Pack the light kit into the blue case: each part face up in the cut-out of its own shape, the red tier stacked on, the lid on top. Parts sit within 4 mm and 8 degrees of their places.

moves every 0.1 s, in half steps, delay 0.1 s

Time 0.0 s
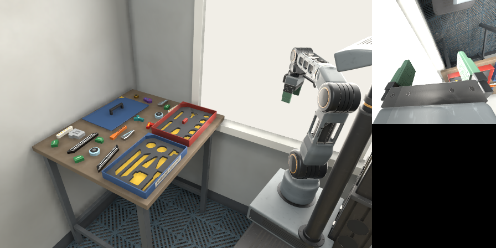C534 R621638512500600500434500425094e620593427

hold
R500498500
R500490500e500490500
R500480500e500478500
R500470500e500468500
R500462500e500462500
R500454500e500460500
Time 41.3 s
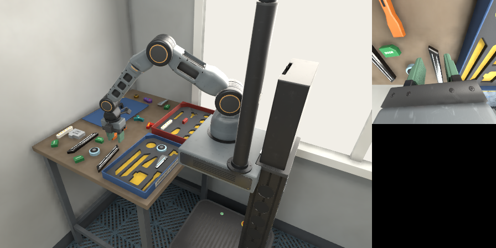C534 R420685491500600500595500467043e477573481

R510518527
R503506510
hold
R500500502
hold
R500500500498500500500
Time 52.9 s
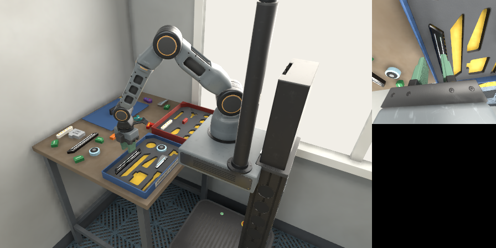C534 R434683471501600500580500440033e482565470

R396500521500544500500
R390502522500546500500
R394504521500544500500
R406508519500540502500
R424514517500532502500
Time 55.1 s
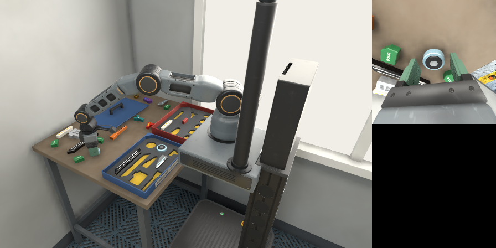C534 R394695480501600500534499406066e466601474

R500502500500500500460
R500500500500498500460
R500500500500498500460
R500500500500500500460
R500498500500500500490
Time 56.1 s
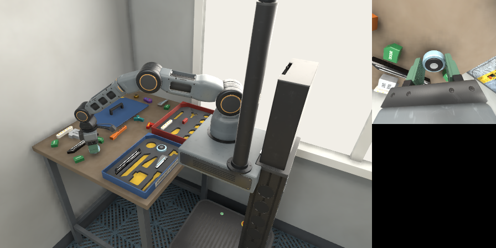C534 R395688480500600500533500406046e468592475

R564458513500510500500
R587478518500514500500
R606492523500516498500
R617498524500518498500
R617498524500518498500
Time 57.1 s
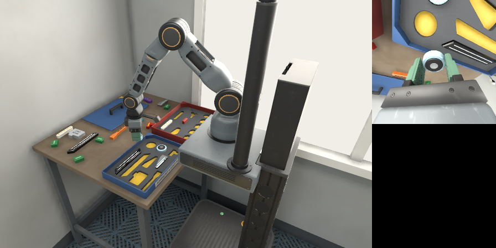C534 R450680490499600500505500400046e492556481

R548518511500508498500
R525514507
R510506501
R502502500
hold
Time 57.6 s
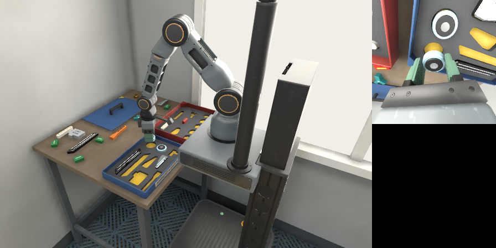C534 R459683492500600500501500400046e493556482

hold
R500500500
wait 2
R500506502500502500500
R500512502
R500522502
R500528500
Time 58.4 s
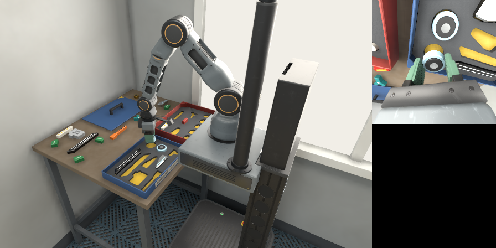C534 R459685492501600500500500400046e491558483

R500528500
R500524500
R500518500
R500512500
R500508500
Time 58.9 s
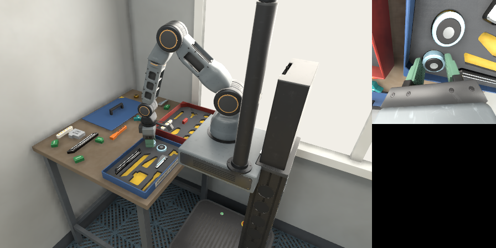C534 R459692492501600500500500400046e487562484

R500506500
hold
hold
hold
R500500500500500500510
R500500500500500500508
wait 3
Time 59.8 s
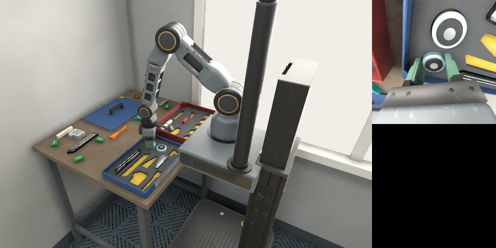C534 R459693492500600500500500400046e486563485

hold
R500494500
R500482500
R496468501
R486454502500502500500
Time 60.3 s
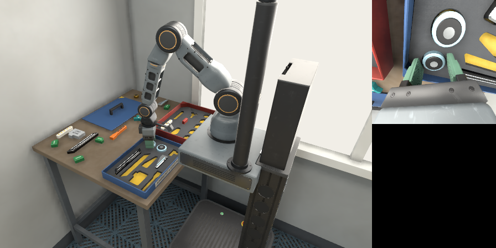C534 R459689492500600500500500400054e488560484

R466458505500506500492
R445474508500510500500
R421488511500512500500
R399496514500514500500
R387500518500516500500
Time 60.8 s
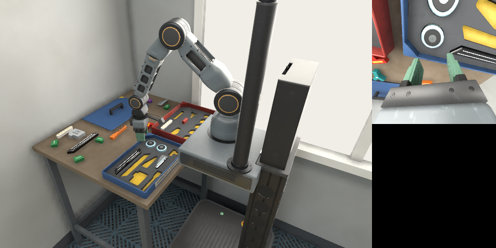C534 R444683494500600500492500400046e486562483

R383500519500518502500
R381500517500518502500
R381500517500518500500
R387504516500518500500
R397508515500516502500
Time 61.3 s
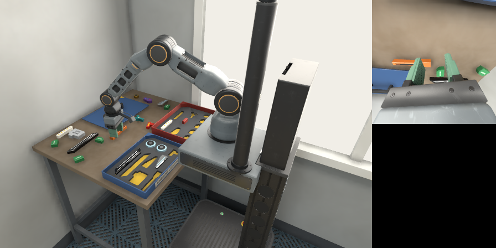C534 R408683500501600500473500404046e474582485

R415514512500512502500
R439522509500510502500
R462522505
R484512502500502502500
R496504503
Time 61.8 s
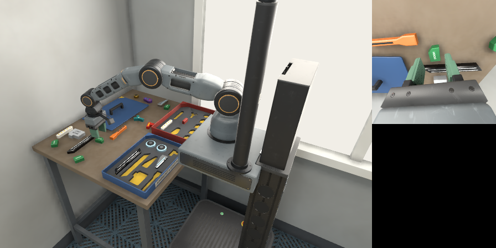C534 R393687503501600500466500406046e468601486

hold
hold
R498500500
hold
hold
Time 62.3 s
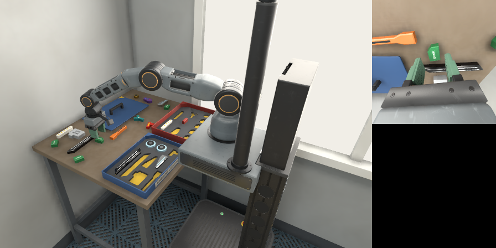C534 R393688503500600500466500406046e468601486

hold
R502506500500502500500
R500516498
R500528498500502500500
R500534500
R500528500
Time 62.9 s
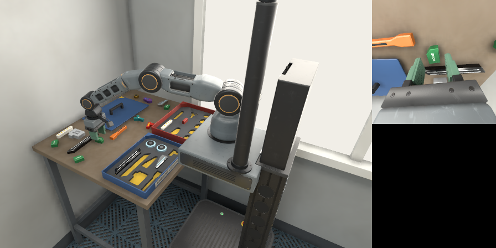C534 R393692502500600500464500407046e467605486

R500518500500500500460
R500510500500500500460
R500502500500500500460
hold
R500500500500500500460
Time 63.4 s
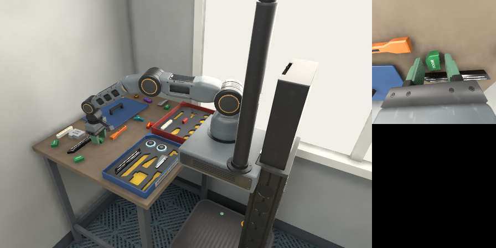C534 R393696502500600500464500407037e467607486

R500500500500500500467
hold
hold
hold
R500488500
R502474502
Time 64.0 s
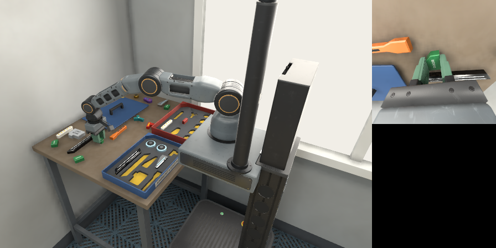C534 R393695502500600500464500407027e467607486

R513452504500496500500
R525436507500492500500
R548442513500484500500
R574460520500476500500
R597480527500468498500
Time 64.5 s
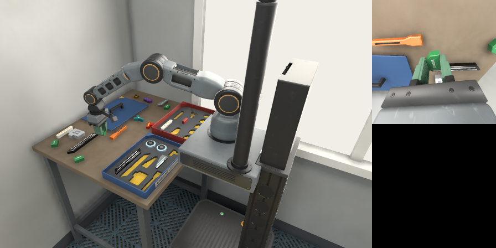C534 R401682505499600500473500404027e473585487

R613492530500462498500
R620498532500460498500
R622500531500460500500
R622500531500460500500
R622500531500460498500
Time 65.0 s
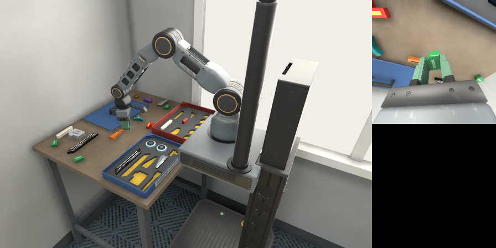C534 R434680512499600500509500400027e487565492

R622500531500460498500
R622502533500460498500
R622500533502460498500
R620500534502460500500
R620500534500460500500
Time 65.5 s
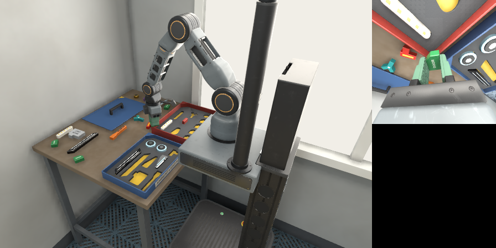C534 R471680521499600500550500413027e503554498

R620500534500460498500
R620500534500460498500
R620502532500460500500
R611502531502462500500
R599500528502466498500
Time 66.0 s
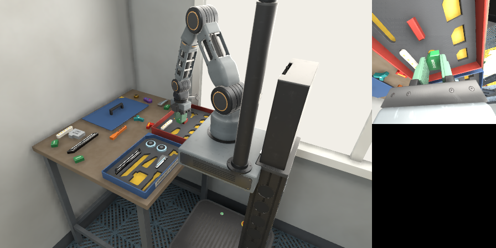C534 R504680529499600499578501438027e519550505

R578504521500474498500
R553506517500484498500
R528506510502492498500
R511504505502496500500
R502502502500498500500
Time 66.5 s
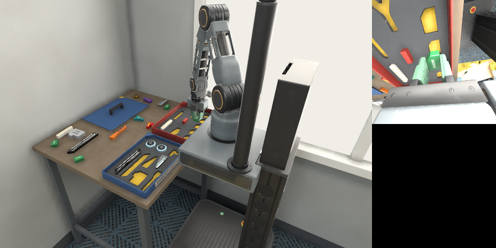C534 R516681532500600500586500450027e526550509

R500500502
hold
hold
hold
R500506500
R500516502
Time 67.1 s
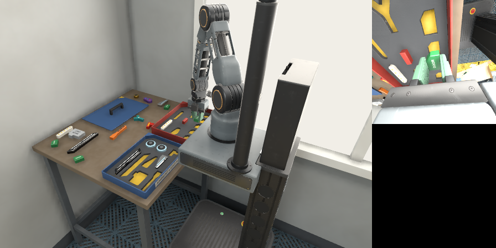C534 R516681532500600499587500450027e526550509

R500526502
R500534502
R500534500
R502528498
R500520500
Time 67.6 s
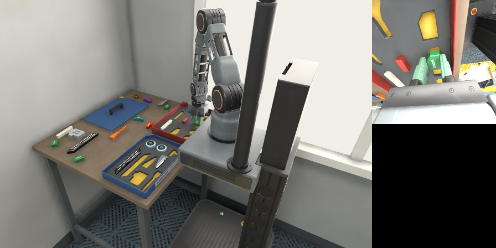C534 R517689532500600499587500450027e523556517

R500516500
R500510500
R500506500
hold
hold
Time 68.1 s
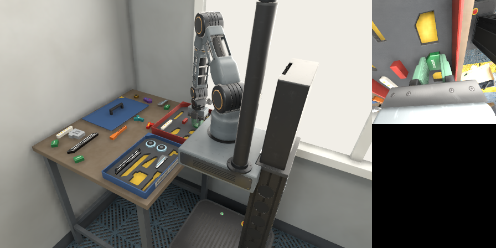C534 R517692532500600499587500450027e523559519

R500502500500500500510
R500502500500500500507
hold
hold
hold
hold
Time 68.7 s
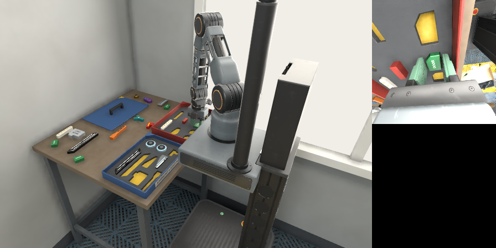C534 R517692532500600499587500450034e522559519

R500498500
R500488500
R498476500
R490462501500506500500
R478456505500514500497
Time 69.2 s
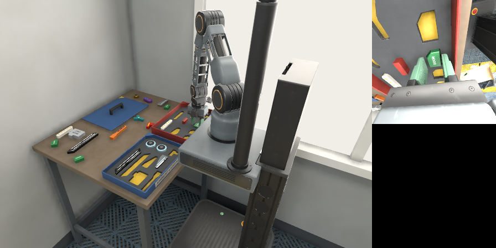C534 R516687532500600500586500448034e524555515

R457468510500524500500
R434486515500536500500
R410496519500550500500
R394498523500562500500
R386500524500566500500
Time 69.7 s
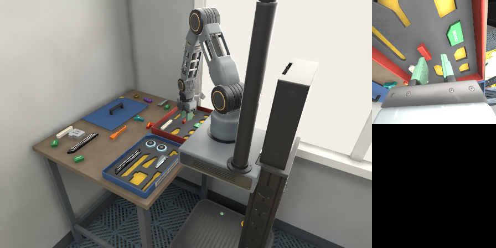C534 R496683537500600500559500419031e514555510

R384502524500566500500
R384500524500568500500
R385500526500568502500
R383500527500568502500
R384502524500566500500
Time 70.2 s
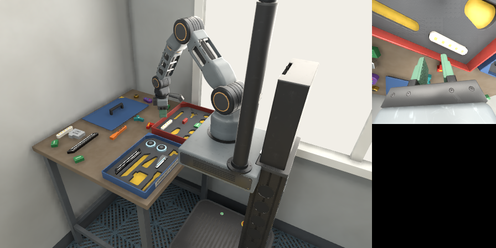C534 R460683546501600500491500400031e500565510

R394506523500562500500
R408510521500554502500
R430518516500542502500
R451524511500528502500
R475518506500516502500
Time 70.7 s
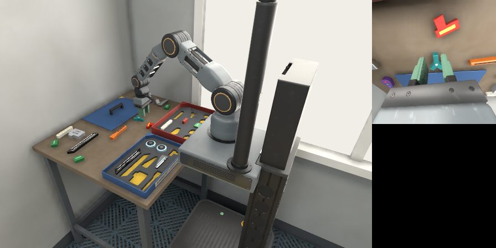C534 R440687550501600499453500412031e489579512

R492506503
hold
R500500500
hold
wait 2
R500506502
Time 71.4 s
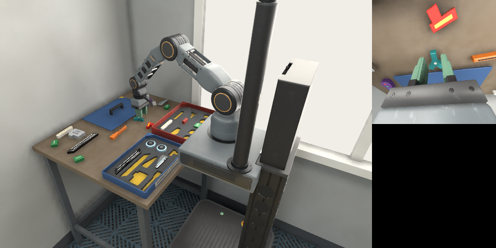C534 R440688550500600499452500412031e488580512

R500516502
R500526500
R500532500
R500528500
R498518500502500500469
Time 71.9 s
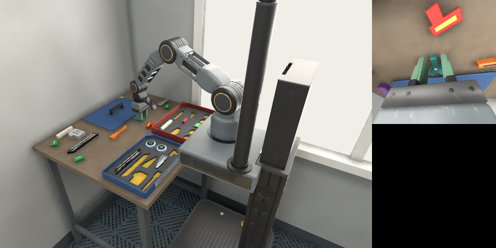C534 R440695551500600499452500412031e487585513

R500508500
R500502500
hold
hold
hold
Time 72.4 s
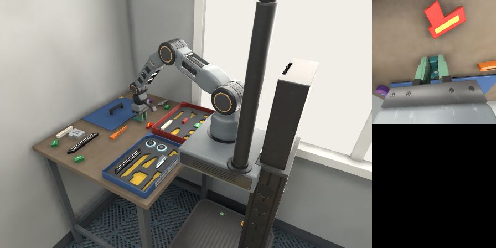C534 R440695551500600500452500412014e486585514

hold
hold
R500498500
R500488500
R502474500
R512454500500508500500
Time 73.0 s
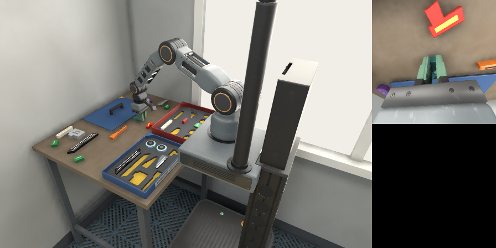C534 R440691550501600500451500413013e487583513

R525440503500516500500
R547444505500532500500
R572458508498548500500
R596478511498562500500
R613494512500574498500
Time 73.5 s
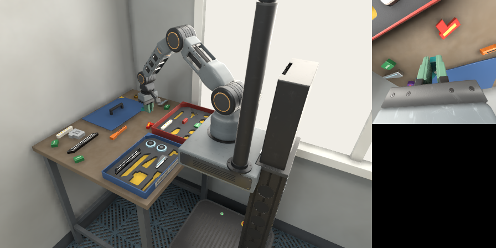C534 R456680552500600500423500436013e498568512

R619500513500580498500
R621500513500582498500
R623500515500582498500
R621500513500578500500
R613500512500574500500
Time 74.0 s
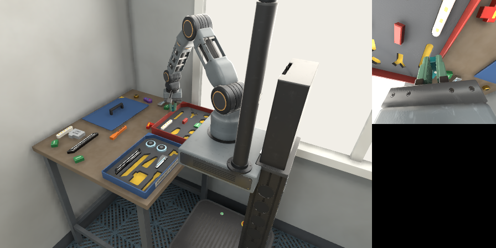C534 R490680555500600499400500509013e514559515

R600500510500566498500
R576502509502550498500
R551506507502534498500
R527506504500518498500
hold
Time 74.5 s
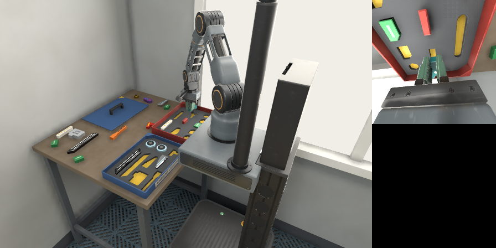C534 R508681556500600500413501549013e523557518

R502500502500502500500
R500500500
hold
hold
hold
R502506500
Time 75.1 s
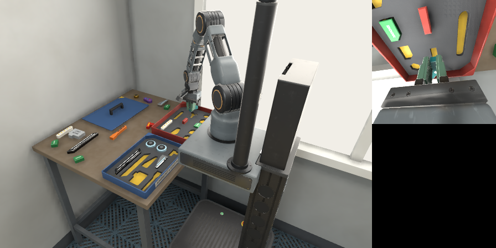C534 R508681556500600500413501550013e524557518

R502516502
R502526502
R500534500
R500534500
R500528500
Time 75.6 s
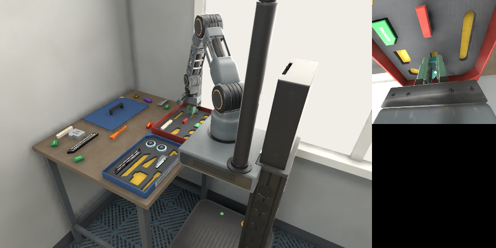C534 R509688557500600499413501550013e522562522

R500522500
R500516500
R500510500
R500506500
hold
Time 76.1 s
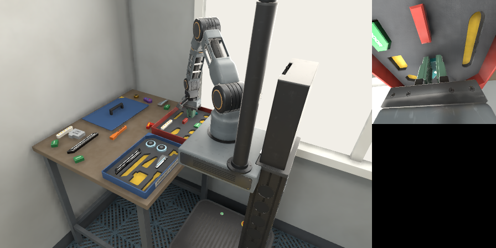C534 R509692557500600500413501550013e521565525

hold
R500500500500500502510
R500500500500500502507
hold
hold
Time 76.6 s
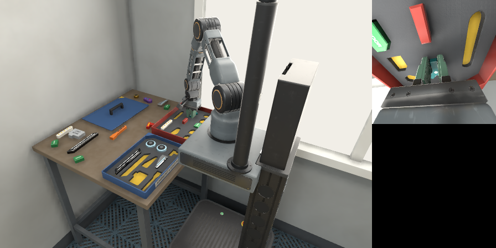C534 R509692557500600500413500550023e521565525

R500498500
R500488500
R498474500
R489460508
R476454518500500500519
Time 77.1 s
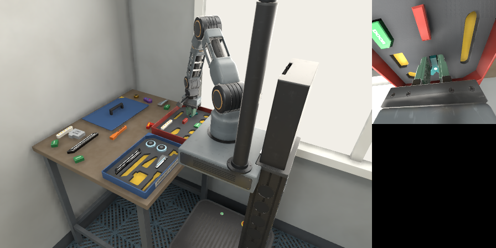C534 R508687557500600500413500550020e522561522

R457470536
R435488552
R416498566500498500500
R404500576
R400500581500498500500
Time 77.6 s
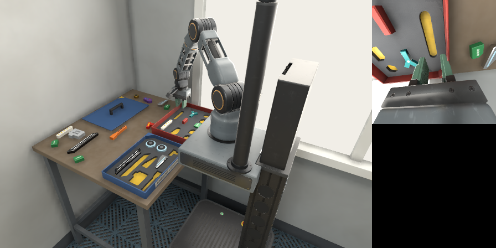C534 R489683573500600500413500549038e514569524

R400500579
R405504574500498502500
R415510567
R435518552502498502500
R457524536
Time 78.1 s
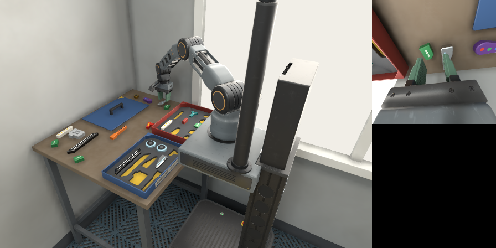C534 R465685593500600500412500548039e504591532

R477518519
R491508507500500500500
R498502502
hold
hold
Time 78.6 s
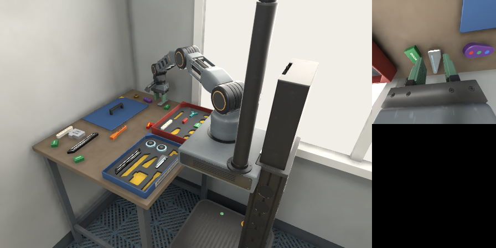C534 R462688595500600500412500547039e502598533

hold
hold
R501506504500502500500
R501516506500504500500
R501528504500504500500
R500532502
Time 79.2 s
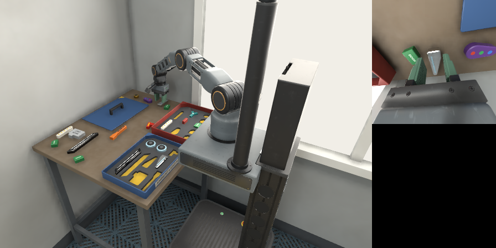C534 R462691596500600500413500549039e502601533

R500528500
R500518502500500500461
R500510500
hold
hold
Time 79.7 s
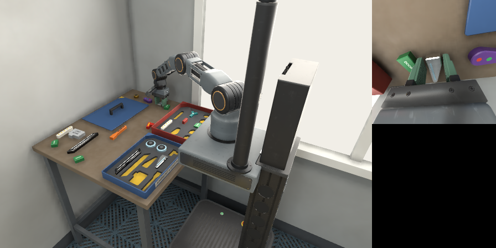C534 R462696596500600500413500549039e502605534

hold
hold
R500498500
R500488500
R500474498
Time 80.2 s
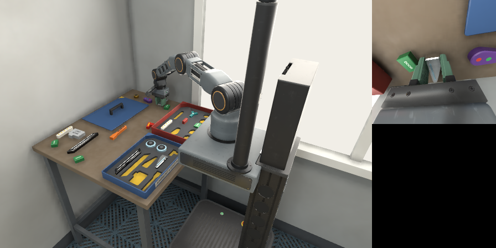C534 R462695596500600500413500549029e502604534

R500452488
R500438474
R499442450
R498458426
R498478401
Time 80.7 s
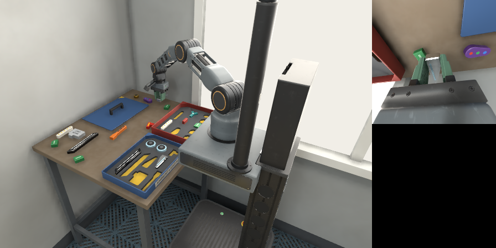C534 R461681585500600500413500549029e502584528

R498494385
R499500379
R499500377
R498500375
R498500375
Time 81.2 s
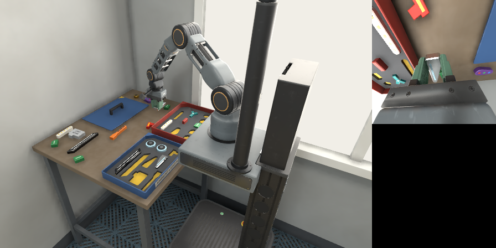C534 R461680548500600500413500549029e500566512

R499500377
R499500377
R496500375
R496500375
R496500375
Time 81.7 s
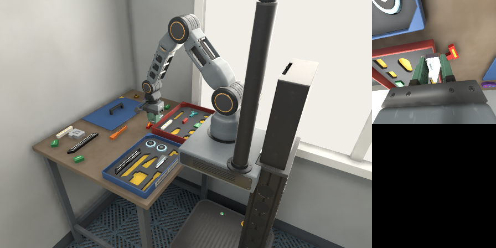C534 R460680514500600500413500549029e497557495

R498502375
R498502375
R497500377
R497500377
R497500377
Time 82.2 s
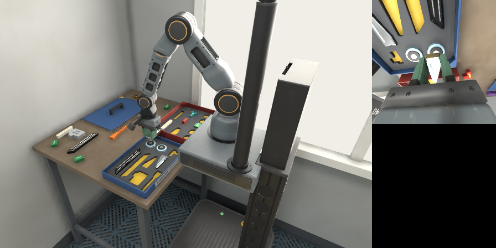C534 R459680483500600500413500549029e495553477

R498502383
R496506398
R497514422
R496520444
R496514470
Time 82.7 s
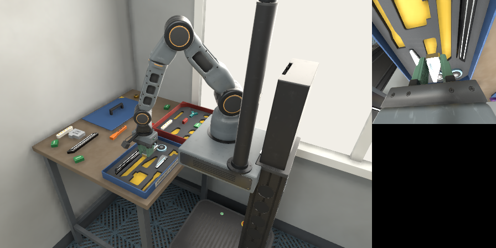C534 R459682459500600500413500549029e492555463

R499506490500502500500
R500502498
hold
hold
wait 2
R498506500
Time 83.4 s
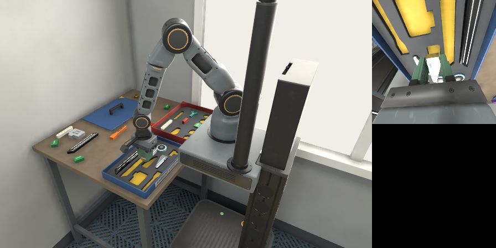C534 R458683457500600500413500550029e492555462

R498512500500498500500
R500522500
R500528500
R498528500
R500524500
